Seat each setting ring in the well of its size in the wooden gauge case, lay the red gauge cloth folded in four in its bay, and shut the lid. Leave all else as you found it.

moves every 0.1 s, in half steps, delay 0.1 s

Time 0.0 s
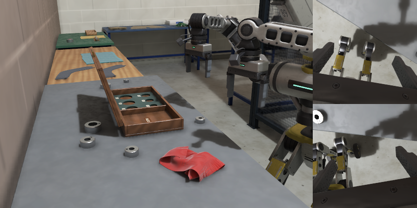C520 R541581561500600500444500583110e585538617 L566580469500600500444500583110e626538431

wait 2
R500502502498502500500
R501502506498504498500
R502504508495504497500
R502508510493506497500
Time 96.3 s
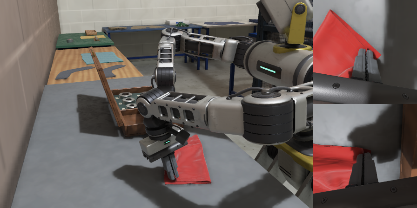C520 R505617483500600500468500595002e513543553 L508617423524597501413522455002e547554373

R500498500 L490496500
R500492500 L494492499
R500470500 L494472499
R502450498500502500528 L493450497500500500532
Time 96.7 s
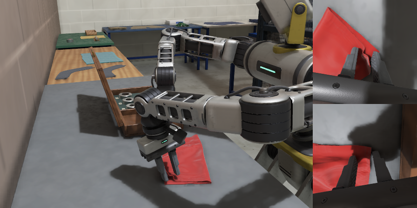C520 R505616483500600500468500595030e513543553 L507616423524597501413522455026e546553374

R509442484500504500500 L504436489498498502500
R517446464500510500500 L520434477499496504500
R527468437500516500500 L541448462500494508500
R537490416500520500500e477480415 L561464450498490511500
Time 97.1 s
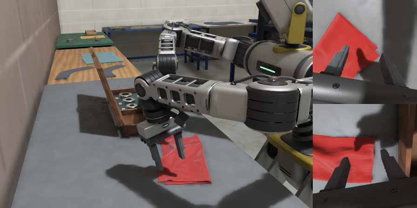C520 R507605479500600499472500596058e514538551 L508603421522598501414520454058e548547371

R541500407500522500500e480480402 L569470444498488511500
R540502411500524500500e486492407 L571470441498490511500
R532502430500518500500e492498426 L571470441497490513500
R522500452500512500500 L571470443497488513500
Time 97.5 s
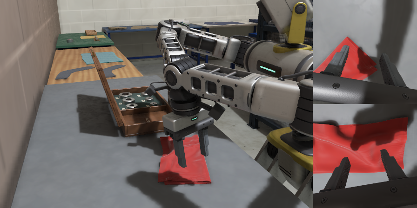C520 R515604460500600500488500599058e509534531 L522595409513599501416512447058e564543356

R511500477 L573470443498488511500
R503500493 L569472444498490511500
L554478457498492509500
L539486471497494505500
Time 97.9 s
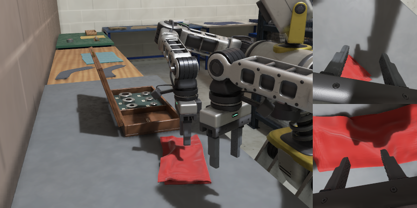C520 R518604454500600500494500600058e509534524 L537589396503600501420502440058e586543344

L519494484
L505498495500500500500
hold
hold
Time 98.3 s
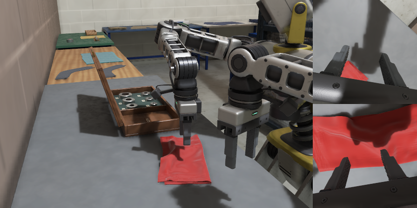C520 R518604454500600500493500600058e509534524 L542587392500600500421500438058e593544342

R498520498500502500500
R493540497500504500500
R491554498500504500500
R491558498500504500500
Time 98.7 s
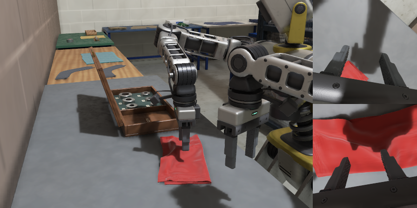C520 R517609453500600500495500600058e508537523 L542587392500600500421500438058e593544342

R496550499
R498538500500502500489
R500522500
R502508502500500500490
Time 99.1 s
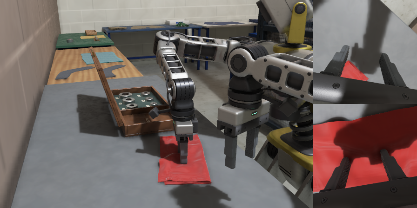C520 R516619453500600500497500600048e507543521 L542587392500600500421500438058e593544342

R504508501500500500490
R504508501500500500490
R504508501500500500490
R505508503502500498490
